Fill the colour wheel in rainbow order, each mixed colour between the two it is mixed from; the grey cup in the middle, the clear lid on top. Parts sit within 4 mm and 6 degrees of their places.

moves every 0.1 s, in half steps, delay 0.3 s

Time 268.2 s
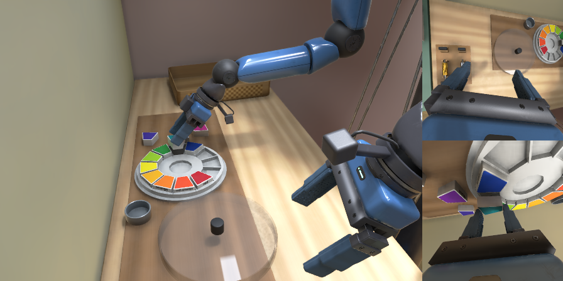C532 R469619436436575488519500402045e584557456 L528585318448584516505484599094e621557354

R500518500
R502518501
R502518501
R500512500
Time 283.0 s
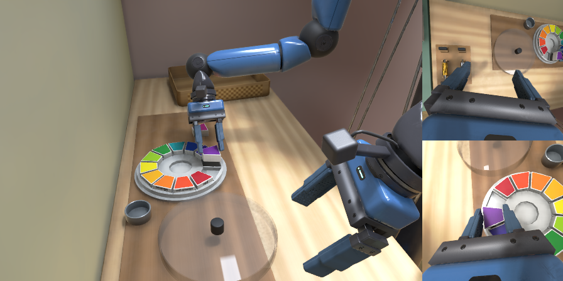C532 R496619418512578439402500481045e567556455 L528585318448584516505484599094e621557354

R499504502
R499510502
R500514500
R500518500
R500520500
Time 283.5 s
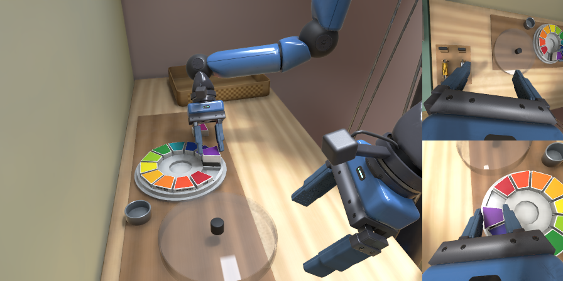C532 R496621418512578439402500481045e567556455 L528585318448584516505484599094e621557354

R500518500
R502512501
R499508502
hold
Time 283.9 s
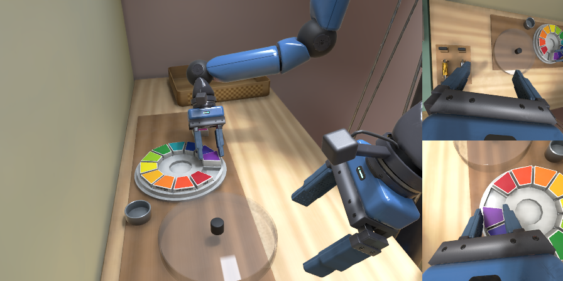C532 R496624418512578439402500481045e566556455 L528585318448584516505484599094e621557354

hold
hold
R503502499500500500514
hold
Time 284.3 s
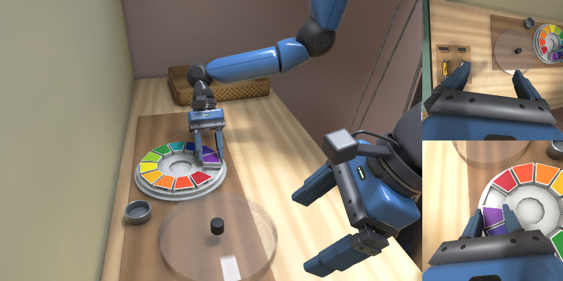C532 R496626418512578439402500481045e565556455 L528585318448584516505484599094e621557354

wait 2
R500500500
hold
R500494500
R500484500
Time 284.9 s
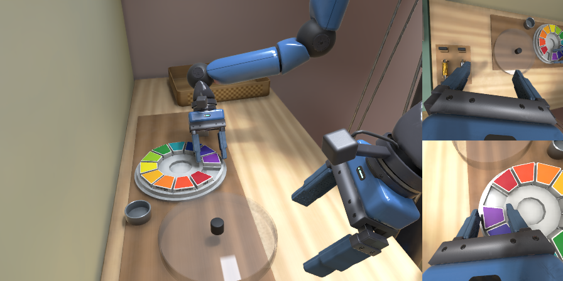C532 R496626418512578439402500481059e565556455 L528585318448584516505484599094e621557354

R499476508
R495468522
R491466546502498501503
R483468577504494501500
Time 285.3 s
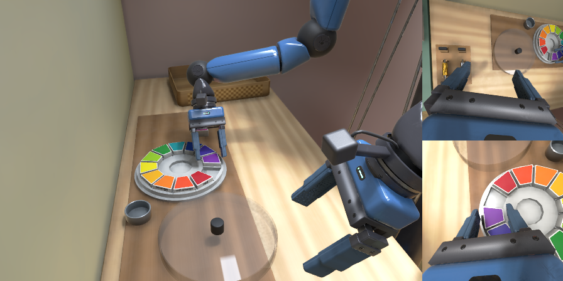C532 R496624419512579439402500481059e566556455 L528585318448584516505484599094e621557354

R478476600504492501500
R475488614502492501500
R476502618501494498500
R477514617501494498500
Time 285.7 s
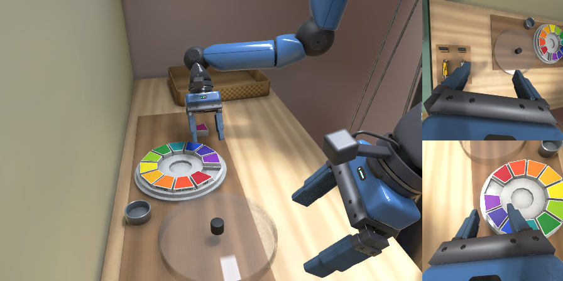C532 R493616435513580441402499478062e563555457 L528585318448584516505484599094e621557354

R480522601500494500500
R485528577498494499500
R491526547
R495518522
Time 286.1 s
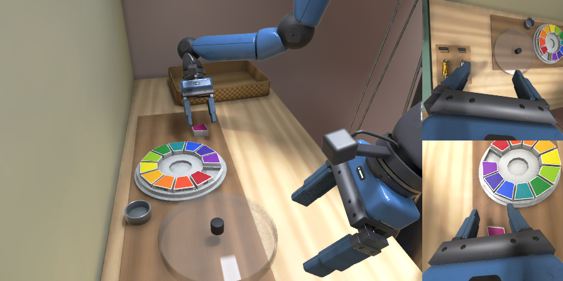C532 R488618459516579441404500474062e551551466 L528585318448584516505484599094e621557354

R498510506
hold
hold
hold
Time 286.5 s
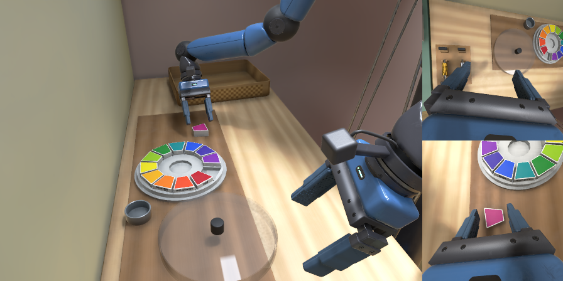C532 R486623466517579441404500472062e545549470 L528585318448584516505484599094e621557354

hold
R500508500
R500516500
R500518500
R500518500
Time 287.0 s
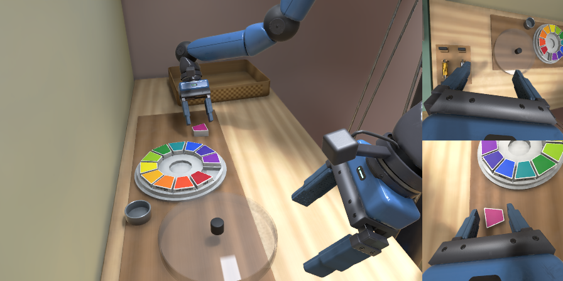C532 R486623466517579441404500472062e545549470 L528585318448584516505484599094e621557354

R500514500
R501508498500500500478
R500504500
hold
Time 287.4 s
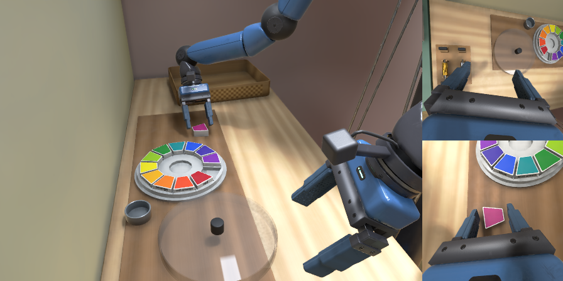C532 R486627466517579441404500472062e543548471 L528585318448584516505484599094e621557354

hold
hold
hold
R500496500
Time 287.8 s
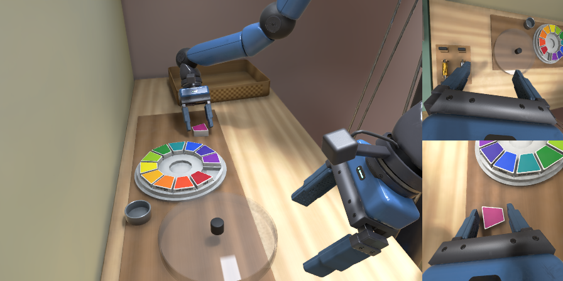C532 R486628466517579441404500472056e543547471 L528585318448584516505484599094e621557354

R500486500
R501474498
R501462498
R502454494
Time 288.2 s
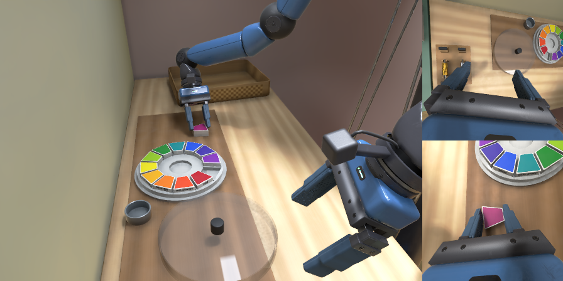C532 R486627466517579441404500472045e543548471 L528585318448584516505484599094e621557354

R505454472500508500500
R509460446500516500500
R515474410500528500500
R516488379498536499500
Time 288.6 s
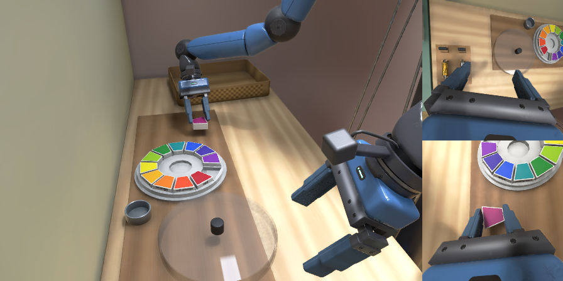C532 R486619464516579441404500473045e549551468 L528585318448584516505484599094e621557354

R519498365498540499500
R520502361498544499500
R519508363497544501500
R518514373497540501500
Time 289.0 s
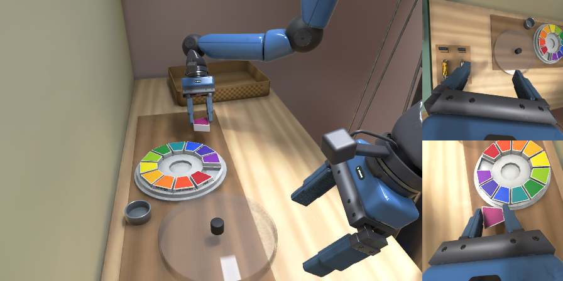C532 R489614443503580440400500495045e566556458 L528585318448584516505484599094e621557354

R515516402497532501500
R509518434497522501500
R504516463497512501500
R502512488500506500500
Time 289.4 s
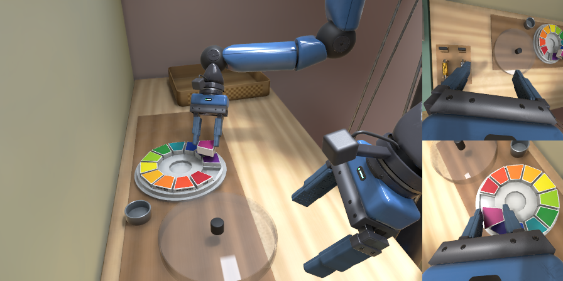C532 R493616414485580441403500525045e582557455 L528585318448584516505484599094e621557354

hold
R500502500
hold
hold
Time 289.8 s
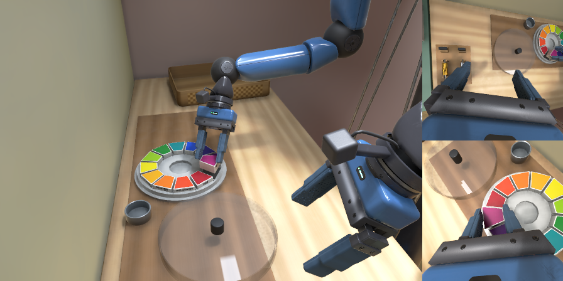C532 R494619408480579442406500533045e583557456 L528585318448584516505484599094e621557354

hold
R500504500
R498510499
R498516499
R500520500
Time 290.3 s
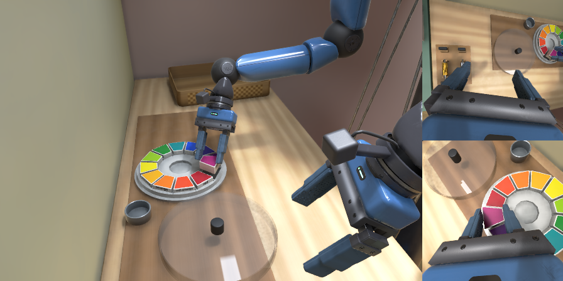C532 R494619408480579442406500533045e583557456 L528585318448584516505484599094e621557354

R502520501
R502518501
R501516503
R498508499
